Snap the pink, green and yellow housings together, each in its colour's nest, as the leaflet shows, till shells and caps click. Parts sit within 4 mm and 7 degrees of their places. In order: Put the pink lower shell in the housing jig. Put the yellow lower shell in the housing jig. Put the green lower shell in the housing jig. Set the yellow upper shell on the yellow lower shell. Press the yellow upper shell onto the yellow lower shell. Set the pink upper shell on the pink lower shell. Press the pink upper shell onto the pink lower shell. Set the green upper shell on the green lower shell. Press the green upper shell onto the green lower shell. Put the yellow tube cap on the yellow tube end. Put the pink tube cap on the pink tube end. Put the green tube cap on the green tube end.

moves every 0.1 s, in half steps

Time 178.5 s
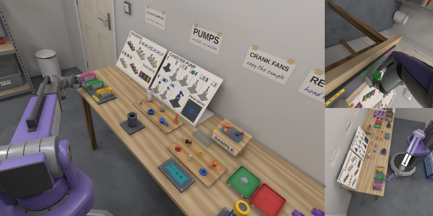C539 R395673512584531544447537576005t515528621i516565623m507532570r492529564l483531557e377639447

R501490499499500504500t503521492
R501490501496500507500
R503490500491500510500
R504492501488500513500
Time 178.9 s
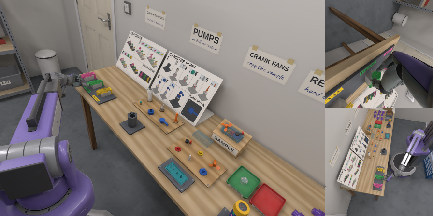C539 R395672512582537543445537575005t515528621i516565623m507532570r492529564l483531557e378636448

R504492501485500516500
R504492501485500519500
R504492501485500519500
R504492501487500518500
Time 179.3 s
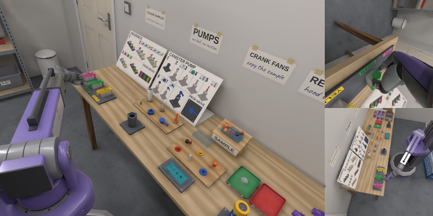C539 R396671513577551538440537571005t515528621i516565623m507532570r492529564l483531557e382630452

R504494501491500510500
R503498500
R503500500
hold
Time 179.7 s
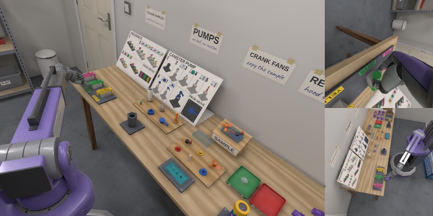C539 R396672513575555537439538570005t515528621i516565623m507532570r492529564l483531557e384628453

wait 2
R503498500
R504498501
R507500504
R507500504
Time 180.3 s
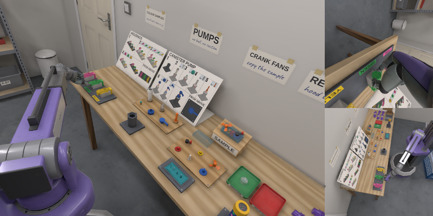C539 R397672513575555537439538570005t515528621i516565623m507532570r492529564l483531557e385628454

R507498504
R506498503
R507498504
hold
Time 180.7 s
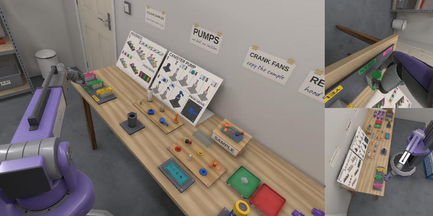C539 R397672514575555537439538570005t516528621i516565623m507532570r492529564l483531557e385628455

R506498503
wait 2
R503500500t501511497i501489498r500500499
R501500499t499500500i500499500r500500501
Rt500499500i500501500r499500500
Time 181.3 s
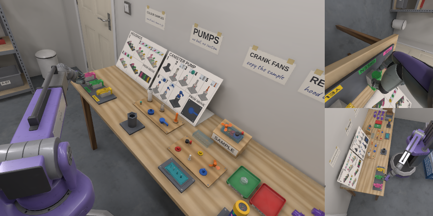C539 R397672514575555537439538570007t517527622i516565623m507532570r492529565l483531557e385628455

Rr500500499
R501498499t500500499i500501500r500500499
Ri500501500
Rt500496500i500505500m500500501r499500500l500500501
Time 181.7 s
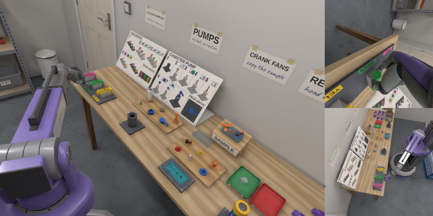C539 R397672514575555537439538570009t516525621i516567623m507532570r492529565l483531557e385628455

Rt500493501i500509500m500502505r500500504l500500502
Rt499495501i499506500m500502510r500502509l499500509
Rt499499501m500500509l500500506
Rt499501500m499502509r499502507l500501509
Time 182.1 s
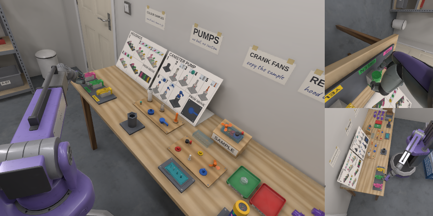C539 R397672514575555537439538570019t516520622i515575623m507534579r492530573l482531563e385628455

R495492493m499502507r499501505l500502507
R485484484i500499500l500501502
R475472474t499498500i500502500m500501503l500501502
R467462468t499494500i500505500l500500502
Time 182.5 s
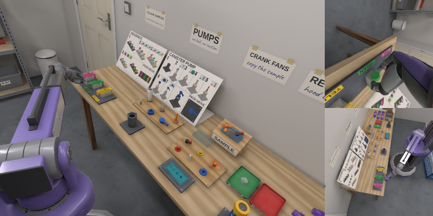C539 R394669512575555537439538570019t515521622i515575623m506536586r491531578l482532568e383626452

R464450468t500491500i500509500
R467440471t500491500i500508500
R473440476
R482454481
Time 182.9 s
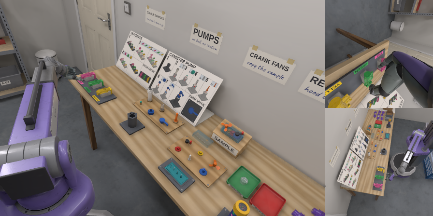C539 R388658506575555537439537570033t515511622i515584623m506536587r491531579l482532570e377616447

R489470488i500501500
hold
hold
hold
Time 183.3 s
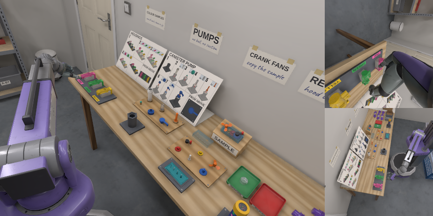C539 R386655504575555537439538570035t515510622i515584623m506536587r491531579l482532570e376613445

hold
hold
hold
hold
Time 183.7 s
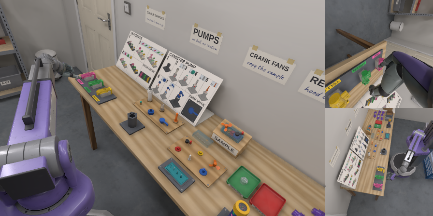C539 R386655504575555537439538570035t515510622i515584623m506536587r491531579l482532570e376614445

hold
hold
hold
hold
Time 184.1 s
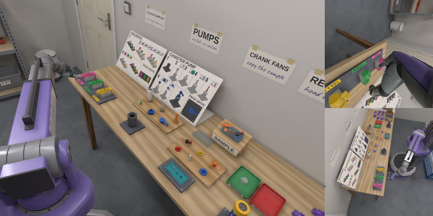C539 R386655504575554537439538570035t515510622i515584623m506536587r491531579l482532570e376614445

done
